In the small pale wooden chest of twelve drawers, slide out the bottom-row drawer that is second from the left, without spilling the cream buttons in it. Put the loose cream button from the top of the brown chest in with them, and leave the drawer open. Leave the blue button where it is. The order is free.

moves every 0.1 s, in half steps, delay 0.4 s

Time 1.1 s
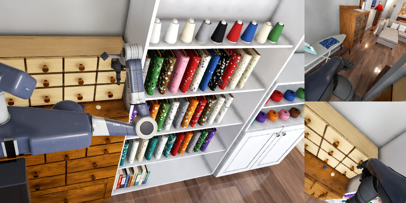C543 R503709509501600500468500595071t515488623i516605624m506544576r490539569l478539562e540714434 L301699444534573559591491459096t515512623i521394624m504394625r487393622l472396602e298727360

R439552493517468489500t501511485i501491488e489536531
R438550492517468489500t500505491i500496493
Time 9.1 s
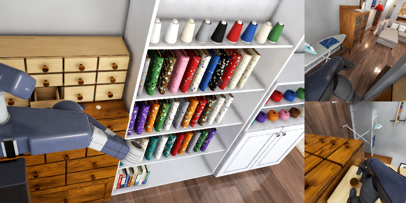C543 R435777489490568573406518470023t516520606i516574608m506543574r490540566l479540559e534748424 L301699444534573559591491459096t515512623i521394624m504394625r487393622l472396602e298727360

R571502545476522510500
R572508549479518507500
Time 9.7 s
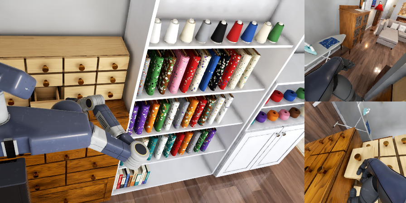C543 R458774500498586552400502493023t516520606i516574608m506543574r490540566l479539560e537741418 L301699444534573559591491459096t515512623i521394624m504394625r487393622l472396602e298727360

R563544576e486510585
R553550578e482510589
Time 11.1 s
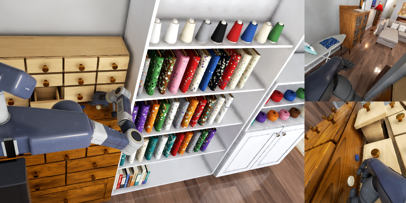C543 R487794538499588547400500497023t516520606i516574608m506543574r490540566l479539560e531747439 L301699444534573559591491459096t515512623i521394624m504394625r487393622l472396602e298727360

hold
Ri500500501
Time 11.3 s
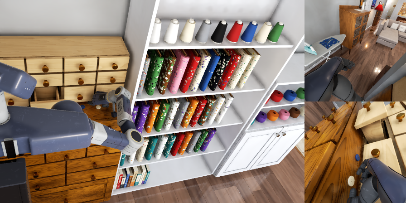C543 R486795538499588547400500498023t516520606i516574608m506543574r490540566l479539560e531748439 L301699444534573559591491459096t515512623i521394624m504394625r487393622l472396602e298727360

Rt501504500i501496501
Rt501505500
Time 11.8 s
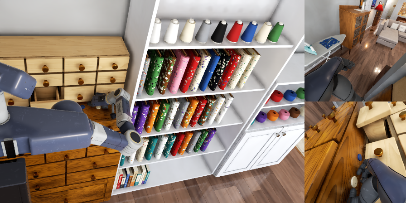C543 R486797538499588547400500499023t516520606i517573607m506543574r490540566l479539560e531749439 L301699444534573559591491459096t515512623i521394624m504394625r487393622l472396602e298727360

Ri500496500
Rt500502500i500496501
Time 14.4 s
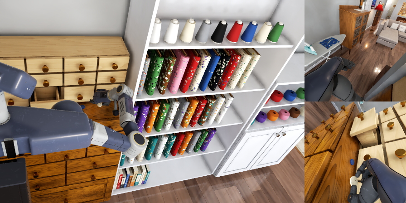C543 R488784532499588547400500498012t517528607i517565608m506544567r490542559l479540553e535744433 L301699444534573559591491459096t515512623i521394624m504394625r487393622l472396602e298727360

R494488492
R480462486501496501500e500476537
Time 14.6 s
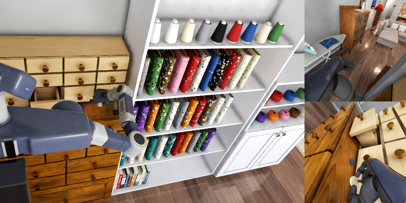C543 R488784532499588547400500498012t517528607i517565608m506544567r490542559l479540553e535744434 L301699444534573559591491459096t515512623i521394624m504394625r487393622l472396602e298727360

R465442479501490504500e502468541
R446436472501484507500e497474548
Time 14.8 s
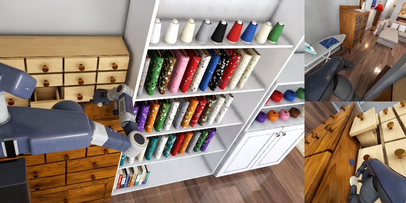C543 R488784532499588547400500498012t517528607i517565608m506544567r490542559l479540553e535744434 L301699444534573559591491459096t515512623i521394624m504394625r487393622l472396602e298727360

R431440468501478510500e493484552
R422448465501476510500e489490557
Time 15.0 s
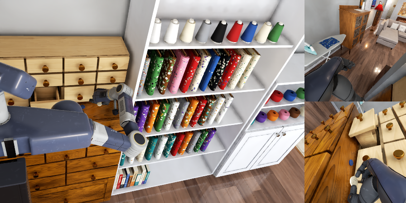C543 R487782531499588547400500498012t517528607i517565608m506544567r490542559l479540553e535743433 L302699444534573559591491459096t515512623i521394624m504394625r487393622l472396602e298727360

R416458465501478510500t500503499i501496498m500500499r500500499e485492561
R415466464500478508500e482494564
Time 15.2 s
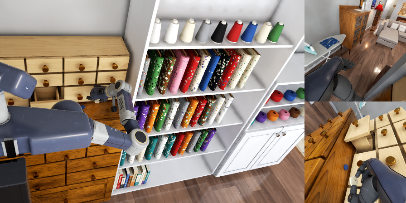C543 R482775529495588547400498493012t517528607i517565608m506544567r490542559l479540553e536740434 L302699444534573559591491459096t515512623i521394624m504394625r487393622l472396602e298727360

R412472464501478510500t500502499e478498568
R411480462500478511500e473502569
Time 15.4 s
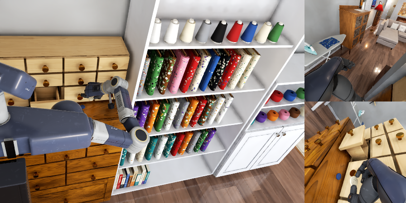C543 R474768526488587547401495485012t517528607i517565608m506544567r490542559l479540553e536738435 L301699444534573559591491459096t515512623i521394624m504394625r487393622l472396602e298727360

R408486462501480510500m500500501r500500501e469500574
R407492464501484507500l500500501e466502574
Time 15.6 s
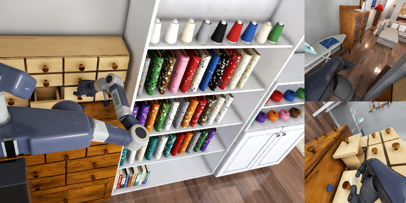C543 R466765524483587547403493478012t517528607i517565608m506544567r490542559l479540553e536738438 L301699444534573559591491459096t515512623i521394624m504394625r487393622l472396602e298727360

R405500465500490506500e464498577
R407510466500496503500
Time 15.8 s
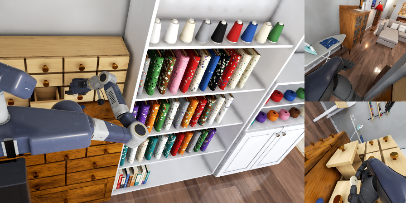C543 R453761519475586545406489468012t517528607i518565608m506544566r490542559l479540553e535738442 L301699444534573559591491459096t515512623i521394624m504394625r487393622l472396602e298727360

R416522473
R435536483t500503498m500500499r500500499l501500499
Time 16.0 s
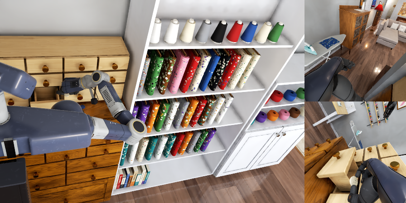C543 R443760516469585543409486462012t517528607i518565608m506544566r490542559l479540553e533738446 L301699444534573559591491459096t515512623i521394624m504394625r487393622l472396602e298727360

R458544495t500504498i501495498m500501498r500500498l500501499e461514548
R480544503t500505498r500501497l500501498
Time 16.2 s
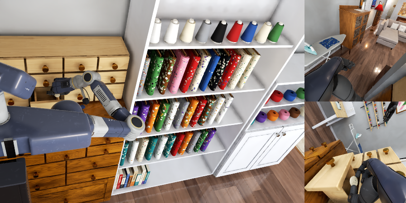C543 R432760512467584542410485459012t517528607i518565608m506544567r490542560l478540554e531738451 L301699444534573559591491459096t515512623i521394624m504394625r487393622l472396602e298727360

R494536506i501494497m500501498
R500526506m500500498r500501498l500501498
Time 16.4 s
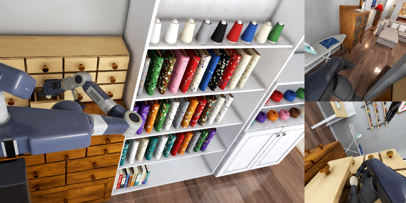C543 R423763510467585542410485459012t517528607i518565608m506544567r490542560l478540554e528738457 L301699444534573559591491459096t515512623i521394624m504394625r487393622l472396602e298727360

R501516501t500503499i500496499l501500499
Rt500502499i500497499m500499501r500500501l501500501
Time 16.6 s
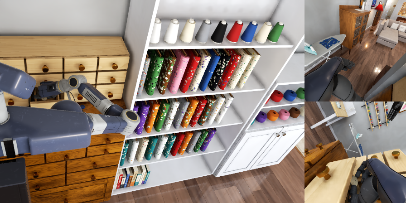C543 R419767510467585542410485459012t517528607i518565608m506544566r490542559l478541553e526739460 L301699444534573559591491459096t515512623i521394624m504394625r487393622l472396602e298727360

Rr500499502l501499502
Rm500500502
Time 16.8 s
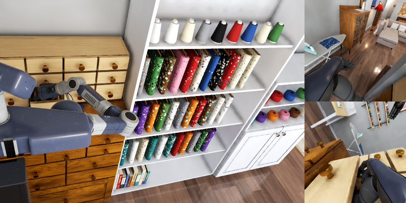C543 R418771512467584542410485459012t517528607i518565608m506545565r490543557l478541552e525741460 L301699444534573559591491459096t515512623i521394624m504394625r487393622l472396602e298727360

Rm500500502r500499501
hold
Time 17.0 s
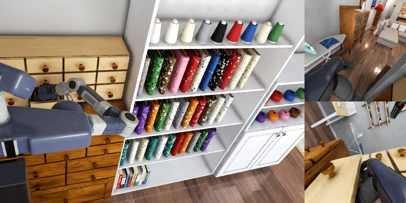C543 R418772512466584542410485459012t517528607i518565608m506545564r490543556l478542551e524743460 L301699444534573559591491459096t515512623i521394624m504394625r487393622l472396602e298727360

R503502497
R504502499
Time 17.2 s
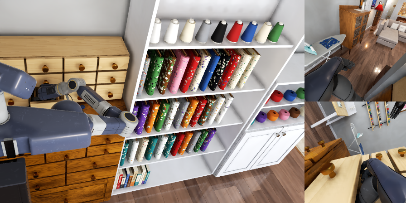C543 R418772512467584542410485459012t517528607i517565608m506544565r490542558l479541553e524743460 L301699444534573559591491459096t515512623i521394624m504394625r487393622l472396602e298727360

hold
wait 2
Rt500501499i500498499
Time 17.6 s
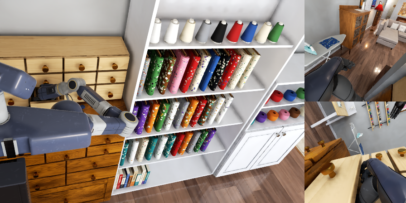C543 R418772512466584542410485459012t517528607i517565608m506544567r490542559l479541553e524743460 L301699444534573559591491459096t515512623i521394624m504394625r487393622l472396602e298727360

Rt500499500i500499500
Rt500498500i500502500
Rt500497501i500503500
Rt499496500i499506500m500500502r500500501l500500501
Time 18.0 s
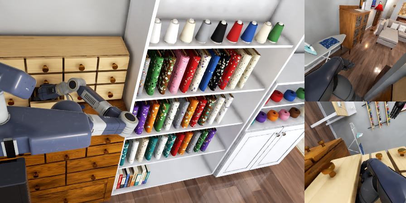C543 R418772512466584542410485459012t517528607i517565608m506544567r490542559l479541553e524743460 L301699444534573559591491459096t515512623i521394624m504394625r487393622l472396602e298727360

Rm500499504r500500502l500499504
Rt500498499m500500505
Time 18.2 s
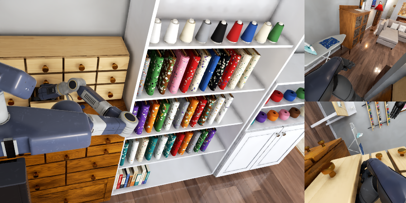C543 R418772512466584542410485459012t517527607i517565608m506544567r490542559l479541553e524743460 L301699444534573559591491459096t515512623i521394624m504394625r487393622l472396602e298727360

Rm500500505r500500502l500499504
R503494494r500500502
